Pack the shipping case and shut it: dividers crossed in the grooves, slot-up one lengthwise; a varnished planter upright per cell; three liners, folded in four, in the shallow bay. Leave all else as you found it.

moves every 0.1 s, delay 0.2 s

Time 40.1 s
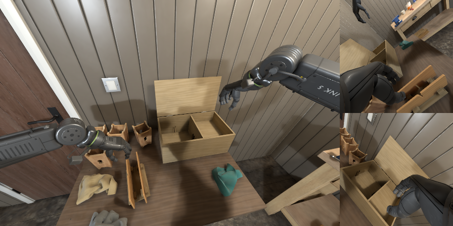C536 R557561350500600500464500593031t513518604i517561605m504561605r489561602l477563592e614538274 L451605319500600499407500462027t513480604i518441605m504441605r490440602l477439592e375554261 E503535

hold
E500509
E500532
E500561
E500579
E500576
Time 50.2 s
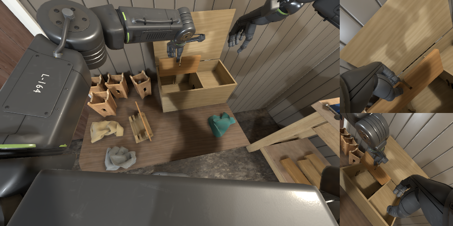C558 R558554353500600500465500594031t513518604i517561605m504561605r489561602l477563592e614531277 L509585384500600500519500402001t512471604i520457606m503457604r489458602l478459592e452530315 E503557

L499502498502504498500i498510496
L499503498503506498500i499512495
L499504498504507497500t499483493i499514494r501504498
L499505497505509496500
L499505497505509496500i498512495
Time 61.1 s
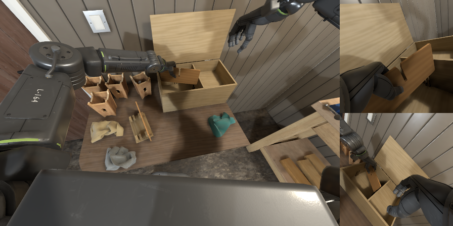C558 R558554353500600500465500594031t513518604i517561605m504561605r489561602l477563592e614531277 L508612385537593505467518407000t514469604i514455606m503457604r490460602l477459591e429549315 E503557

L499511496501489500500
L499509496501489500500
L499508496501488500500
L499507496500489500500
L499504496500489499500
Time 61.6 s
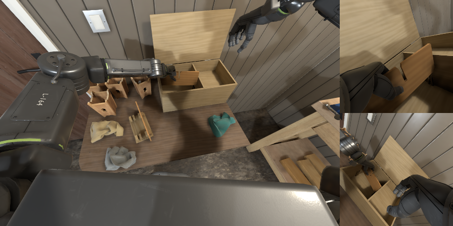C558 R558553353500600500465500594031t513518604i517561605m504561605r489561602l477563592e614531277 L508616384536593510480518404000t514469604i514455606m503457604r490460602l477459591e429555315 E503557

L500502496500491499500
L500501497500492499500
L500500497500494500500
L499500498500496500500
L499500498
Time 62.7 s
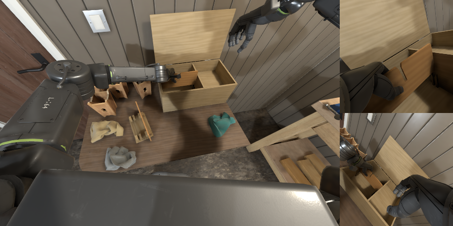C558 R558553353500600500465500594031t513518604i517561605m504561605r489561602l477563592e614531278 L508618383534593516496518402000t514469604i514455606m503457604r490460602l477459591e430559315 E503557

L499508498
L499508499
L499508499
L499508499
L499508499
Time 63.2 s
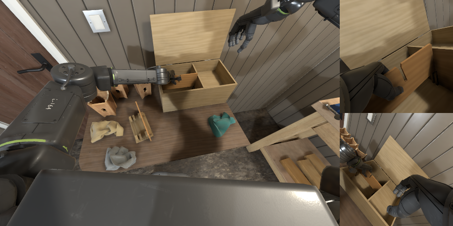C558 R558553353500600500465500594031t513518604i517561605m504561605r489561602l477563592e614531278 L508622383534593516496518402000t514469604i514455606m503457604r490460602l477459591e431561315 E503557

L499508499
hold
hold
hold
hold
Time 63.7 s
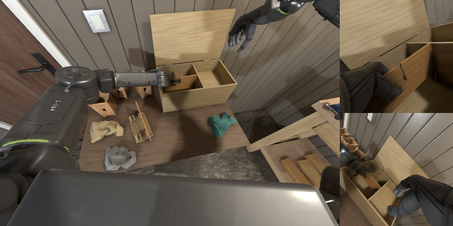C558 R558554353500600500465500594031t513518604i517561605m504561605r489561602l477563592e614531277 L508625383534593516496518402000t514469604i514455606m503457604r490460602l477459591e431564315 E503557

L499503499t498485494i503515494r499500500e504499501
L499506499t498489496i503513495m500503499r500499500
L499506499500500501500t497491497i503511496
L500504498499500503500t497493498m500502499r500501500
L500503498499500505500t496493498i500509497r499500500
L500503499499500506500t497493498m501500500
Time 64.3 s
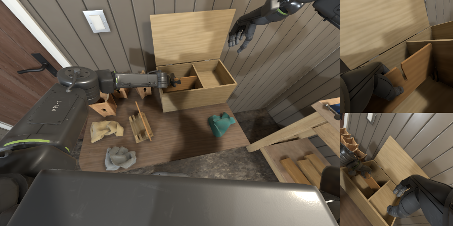C558 R558554353500600500465500594031t513518604i517561605m504561605r489561602l477563592e614531277 L508627383533593515496518402001t514470604i517455606m503457604r490459602l477459591e432564315 E503557

L500504499499500508500t497493498i500508497
L500505499499500509500i500507497m500499500r501500500
L501506499498500510500t498493498
L501506499498500510500
L501507499498500510500t499494498
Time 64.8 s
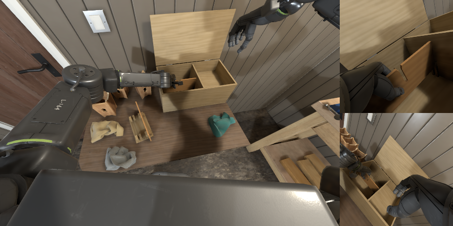C558 R558554353500600500465500594031t513518604i517561605m504561605r489561602l477563592e614531277 L508629383524596514494516401002t514471605i518456606m504457604r489459602l477459591e437562316 E503557

L501508498498500510500m500500501
L501508498498500509500
L500507498498500508500t500494498
L500506498499500507500
L500505498499500506500
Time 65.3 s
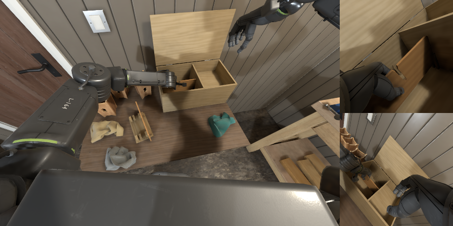C558 R558554353500600500465500594031t513518604i517561605m504561605r489561602l477563592e614531277 L508632383510599511493512401002t514471605i519455606m503457605r490459602l477459591e443562316 E503557

L500504498499501505500
hold
hold
L500500497500500501500
hold
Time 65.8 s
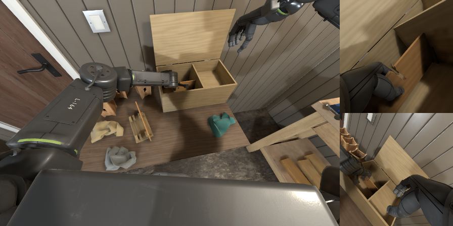C558 R558554353500600500465500594031t513518604i517561605m504561605r489561602l477563592e614531277 L508634383503600509491510401002t515471604i519455606m503457605r490459602l477459591e446562316 E503557

Lt501495499i498507498
hold
L499500498
hold
L499501498499500499500
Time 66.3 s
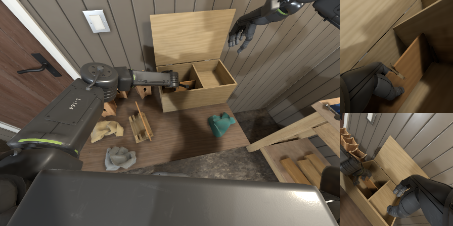C558 R558554353500600500465500594031t513518604i517561605m504561605r489561602l477563592e614531277 L508634383502600510492510401002t515470604i517454607m503456605r490459602l477459591e447562316 E503557

L499501498498500499500
L499502498497500499500
L499502499497500499500
L499503499496500499500
L499503499495500499500
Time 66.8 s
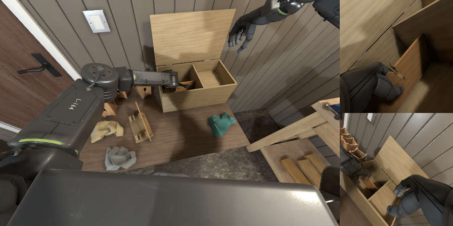C558 R558554353500600500465500594031t513518604i517561605m504561605r489561602l477563592e614531277 L508635383503600507492507401002t515470604i517454607m503456605r490459602l477459591e447563316 E503557

L499503499495500499500e507501500
L499503499495500499500
L500502498496500499500
L500502498497501499500
L500501498498501499500
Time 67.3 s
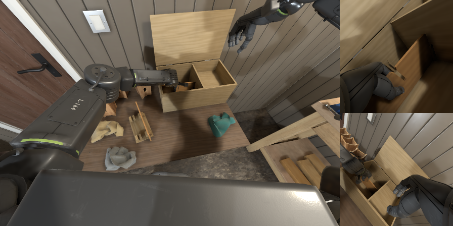C558 R558554353500600500465500594031t513518604i517561605m504561605r489561602l477563592e614531277 L508637383504600500492500400002t515470605i517454607m503456605r490459602l477459591e449563316 E503557

L499501498498500499500
hold
hold
hold
Lt500497499i500506498
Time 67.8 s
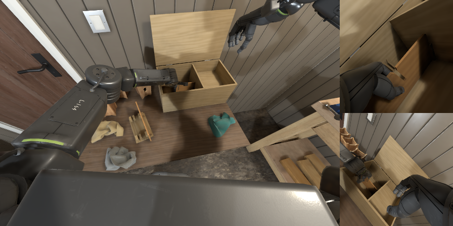C558 R558554353500600500465500594031t513518604i517561605m504561605r489561602l477563592e614531277 L508638383504600497492498400002t515470605i517454607m503456605r490459602l477459591e449564316 E503557

Lt500499500i500502500
Lt500501500i500499500m500499500r500499500l500499500
Li500499500m500498500r500498500l500498500
Lt500502500i500498500m500498500r500497500l500497500
Lt500503500i500497500m500497500r500497500l500497500
Lt500506500i499495500m500493500r500493500l500495500
Lt499510500i500488497m500489500r500486500l500485500
Lt498507500i500485497
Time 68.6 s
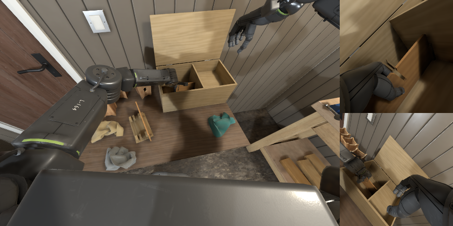C558 R558554353500600500465500594031t513518604i517561605m504561605r489561602l477563592e614531277 L508638383505600497492498400009t515473605i517452607m503452605r490455602l477455591e449564316 E503557

L499499499t498503500i501492497m500494500
Li501497500l500495500
Li501502501
Lr500499501
hold
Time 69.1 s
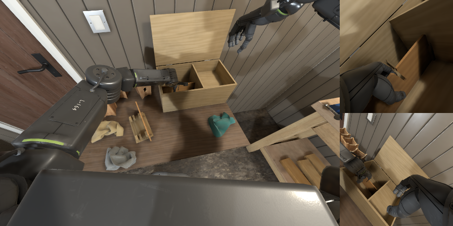C558 R558554353500600500465500594031t513518604i517561605m504561605r489561602l477563592e614531277 L508638383505600497492498400025t513480605i518441605m503442605r490443602l477441592e449564316 E503557

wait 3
L498499499
hold
hold
L499499499
hold
hold
L499495499
L499489499
L499481499
L499474499
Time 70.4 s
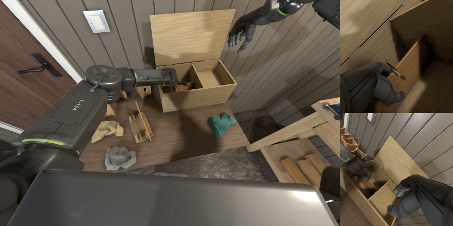C558 R558554353500600500465500594031t513518604i517561605m504561605r489561602l477563592e614531277 L508637383505600497492498400025t513479605i518442605m503442605r490442603l477440592e449563316 E503557

L499469499
L499466498
L498464498500501500500e494477502
L498463497e493476501
L497460496501504501500
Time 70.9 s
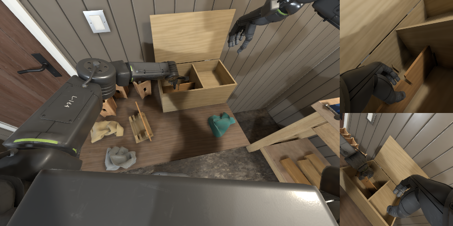C558 R558554353500600500465500594031t513518604i517561605m504561605r489561602l477563592e614531277 L508626383505600497492498400025t513479605i518442605m503442605r490442603l477440592e445557317 E503557

L495456494501505502500
L494451492501507502500
L492448490501508502500
L489448486502510502500e478470495
L485451482502511502500
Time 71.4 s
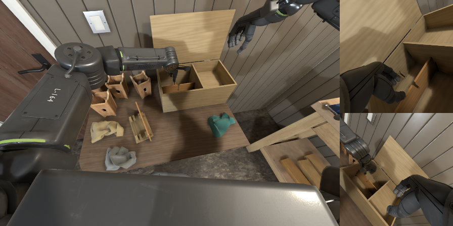C558 R558554353500600500465500594031t513518604i517561605m504561605r489561602l477563592e614531277 L507609382503600499485499401025t513479605i518442605m503442605r490442603l477440592e439546317 E503557

L480461477501514502500
L476472474500517501500
L472483470500519501500
L470490468500519500500
L468495465499520500500
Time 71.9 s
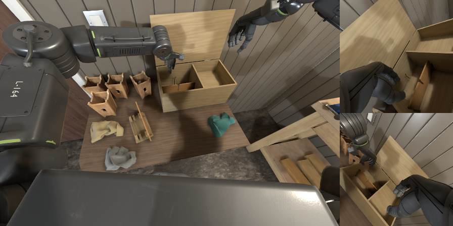C558 R558554354500600500465500594031t513518604i517561605m504561605r489561602l477563592e614531278 L500592374500600501467501406025t513479605i518442605m503442605r490442603l477440592e424536313 E503557

L467497464499520500500e454500478
L466498463499520500500e456501476
L466498463499519500500e458502474
L467498463499519500500e459505472
L469498464499519500500e463506472
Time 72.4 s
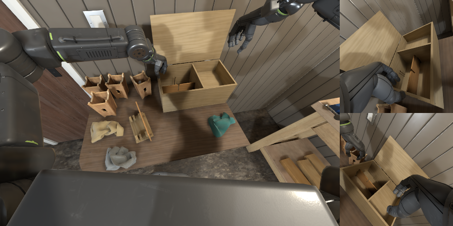C558 R558554354500600500465500594031t513518604i517561605m504561605r489561602l477563592e614531278 L487590360500600501442501418025t513479605i518442605m503442605r490442603l477440592e405536303 E503557

L472498468499517500500
L475498472499515500500
L479499477500512500500
L483499481500510500500
L488500486499507500500
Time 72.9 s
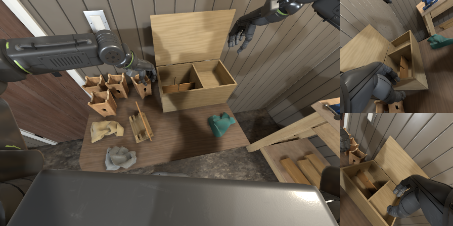C558 R558554354500600500465500594031t513518604i517561605m504561605r489561602l477563592e614531278 L475589347500600501424500435025t513479605i518442605m503442605r490442603l477440592e392539292 E503557

L492499491499505500500
hold
hold
L500500498
hold
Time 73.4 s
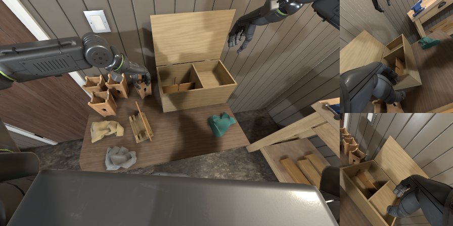C558 R558554354500600500465500594031t513518604i517561605m504561605r489561602l477563592e614531278 L471589342500600500419500442025t513479605i518442605m503442605r490442603l477440592e389540289 E503557

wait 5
L501500499
hold
hold
L500499499
hold
hold
Li500499500
Lt499507501i500491502m500495501r500504498l501501500
Lt499518501i501481502m501485502r500516487l503512496
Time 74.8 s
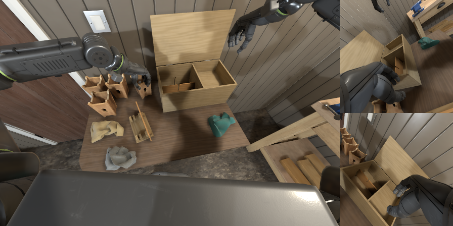C558 R558554354500600500465500594031t513518604i517561605m504561605r489561602l477563592e614531278 L471589342500600500419500442025t513479605i518442605m503442605r490442603l477440592e389540289 E503557

Lt500526500i502473499m501475501r501525469l505523485
Lt500524497m502475499r502519461l505526466
Li501487497m501482498r501508468l503515465
Lt500507498r501501486l501504477
Ll500498492
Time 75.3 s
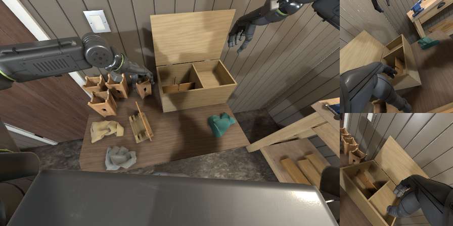C558 R558554354500600500465500594031t513518604i517561605m504561605r489561602l477563592e614531278 L471589342500600500419500442081t512508604i520413605m505414606r492467562l483469561e389540289 E503557

Lr500500498l500499497
L499501498t500499500i500501500m500502500r500499497l500500497
L499505495500501500500l500500498
L497509493500503500500t500496501i500504501m500505500
L496513491500504500500t500494502i500503500m500504500r500500499l500500499
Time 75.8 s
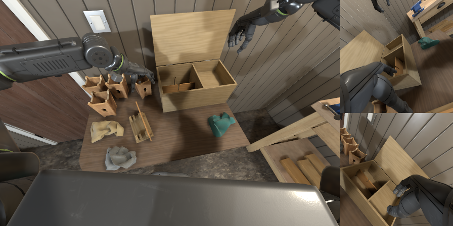C558 R558554354500600500465500594031t513518604i517561605m504561605r489561602l477563592e614531278 L471589342500600500419500442081t513509603i520414605m505412605r492466556l482467550e389540289 E503557

L496516489500504500500t500495501i500498499m500502500
L496517488500504500500t500496500i501499499m500504500
L496517488500505500500t500496500i501498499m500505500
L495517488500505500500t500497500i501498499l500500501
L495517488500505500500t500496500i500502498m500505500
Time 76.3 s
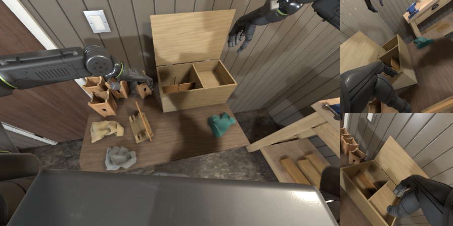C558 R558554354500600500465500594031t513518604i517561605m504561605r489561602l477563592e614531278 L470596338500600500415500447071t513502605i520421607m505418605r492467555l482467549e387543287 E503557

L496517488500505500500t500496500i500503498m500505500
L496516489500505500500t500496500i500496499m500505500
L496517489500505500500t500496500i500489499m500505500e498504497
L495517488500504500500t500496500m500505500
L495517488500504500500t500496500m500505500
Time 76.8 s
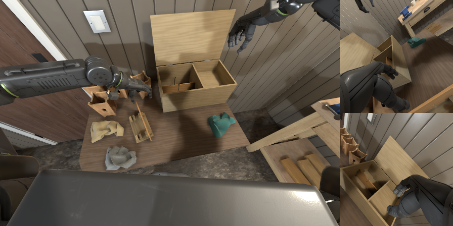C558 R558554354500600500465500594031t513518604i517561605m504561605r489561602l477563592e614531278 L468603334500600500412500453063t513497605i520416606m505425605r492467555l482467550e385546284 E503557

L495517488500504500500t500497500m500505500
L496517489500505500500t500497500m500505500
L496517489500505500500t500492500m501505500
L496517490500505500500t500491500m501505500
L497517491500504500500t500491500m500505500
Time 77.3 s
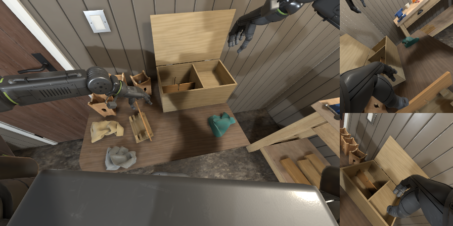C558 R558554354500600500465500594031t513518604i517561605m504561605r489561602l477563592e614531278 L466610330500600500409500459055t513491605i520414605m505433605r492467555l482467550e383549282 E503557

L497518492500504501500t500498500m500505500
L497519493t500498500m500504500
L498521494500502500500t500497500
L499521495m500502500
L499522497t500497500
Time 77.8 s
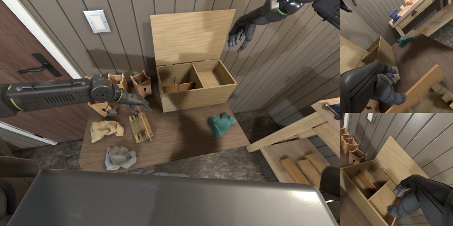C558 R558554354500600500465500594031t513518604i517561605m504561605r489561602l477563592e614531278 L465618327500600500407500463044t513483605i520414605m505440605r492467555l482467550e383552282 E503557

L500522498t500494498i500503501m500504499l500500499
L500522498t500499500i500501500m500501500
L500520499t500499500i500506500m500501500e505504507
L500517499i500508499
L500512499
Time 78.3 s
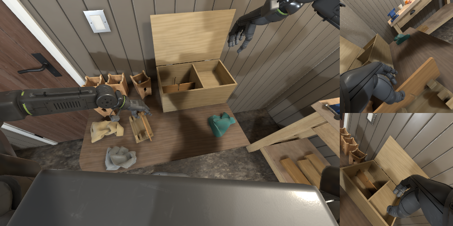C558 R558554354500600500465500594031t513518604i517561605m504561605r489561602l477563592e614531278 L464628326500600500407500464036t513479604i520420607m505442605r492466555l482467550e384555283 E503557

Li500508499l500500501
Li500511500
Li500512500
L500500499i500512500
Lt500496499i500501500m500502500l500500499
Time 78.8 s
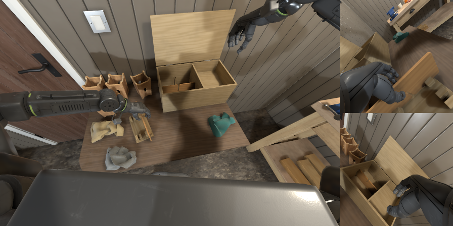C558 R558554354500600500465500594031t513518604i517561605m504561605r489561602l477563592e614531278 L464631326500600500407500464029t513479605i520434605m505442605r492466555l482467550e385556284 E503557

Lt500499500i500501500
L499500500500497500500t500498500i500505500m500503500l501500500
L498499500501494500500i500505500
L498499500501494500500i500505500m500501500
Lt500497500m500502500
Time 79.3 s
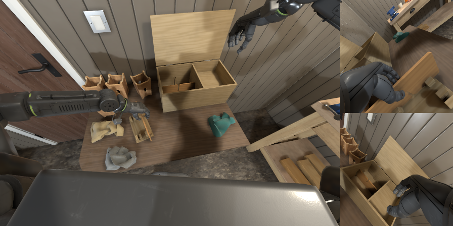C558 R558554354500600500465500594031t513518604i517561605m504561605r489561602l477563592e614531278 L464631326500600500408500461021t513477604i520441605m505445605r492466555l482467550e384556284 E503557

Lt500490498i500505499m500505499r500500498l500500498
Lt500499500i500501500m500501500r499500500l499500500
Lt500502500i500502500m500498500r500500501
Ll500500501
Lt500497500i500505500m500504500
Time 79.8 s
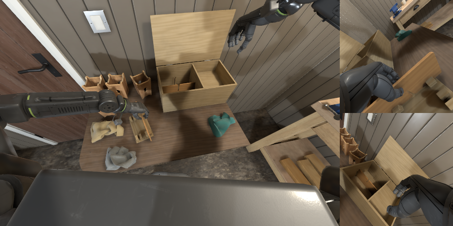C558 R558554354500600500465500594031t513518604i517561605m504561605r489561602l477563592e614531278 L464631327500600501409500458016t513474604i520445605m505447605r492467555l482467550e384556283 E503557

Lt500497500m500504500
Lt500496500i500505500m500505500
Lt500497500i500505500m500505500
Lt500497500i500505500
Lt499497500i500505500m500505500
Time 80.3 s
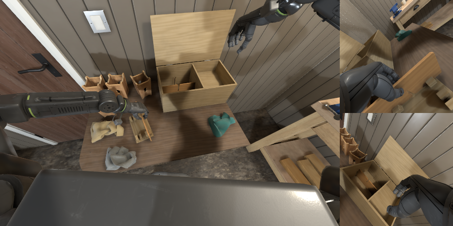C558 R558554354500600500465500594031t513518604i517561605m504561605r489561602l477563592e614531278 L464631327500600501409500458007t513471604i520451605m505451605r492466556l482467550e384556283 E503557

Lt499500500i500506500m500505500
Lt500496499i500502499m500502499r500500499
Lt501489496i499504497m499503497r500500498l500500498
Lt502481493i498506496m499505496r500500497l501500498
Li498507496m499506497
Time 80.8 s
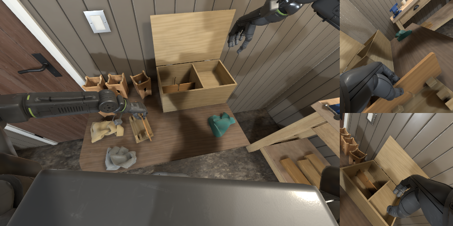C558 R558554354500600500465500594031t513518604i517561605m504561605r489561602l477563592e614531278 L464631327500600501409500458002t513470604i520455606m505455605r492466554l482467549e384556283 E503557

Li498509496m499508496r500500498l501500498
Lr500500498
Lm500509496r500500498l500500498
Lr500500498l500500498
hold
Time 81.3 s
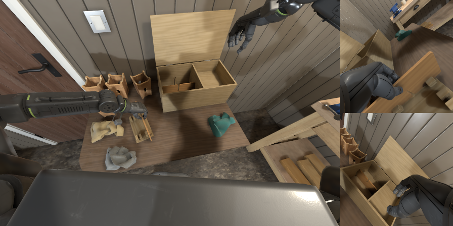C558 R558554354500600500465500594031t513518604i517561605m504561605r489561602l477563592e614531278 L464631327500600501409500458001t513468604i520454605m505455605r492467551l483467546e384556283 E503557

Lm499508496r500500498l500500498
L500495499
L500490499
L500485499r499499499l500499499
L500483498
L501481499
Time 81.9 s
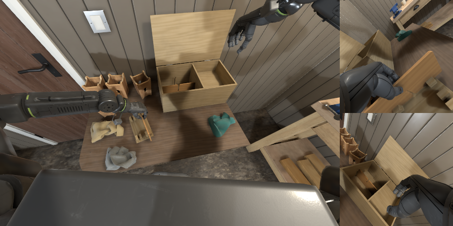C558 R558554354500600500465500594031t513518604i517561605m504561605r489561602l477563592e614531278 L464629327500600501409500458001t513468604i520455605m505455605r492467549l482467544e384555282 E503557

L501481499r500499499l500499499
L501480500
L501479500500499500500
L502474501
L503468502499498500500
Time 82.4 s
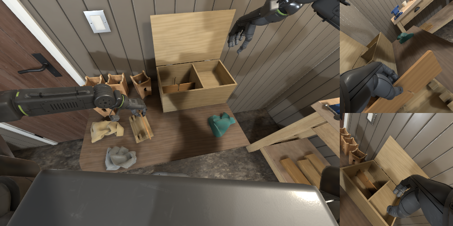C558 R558554354500600500465500594031t513518604i517561605m504561605r489561602l477563592e614531278 L464622327500600501409500458001t513468604i520455605m505455605r492465548l482465543e382553281 E503557

L504461504
L505455505500498500500t502484494i497510496r500499499
L506451505500497500500e502481502
L506449505
L506450506500497500500
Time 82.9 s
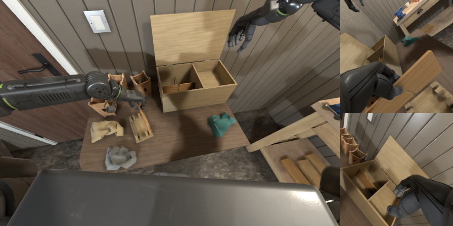C558 R558554354500600500465500594031t513518604i517561605m504561605r489561602l477563592e614531278 L466605329500600500411500455001t513468604i519454605m505455605r492465547l482465543e382548280 E503557

L506453505
L505459505500498500500
L504466503499498500500
L503475502
L502483501
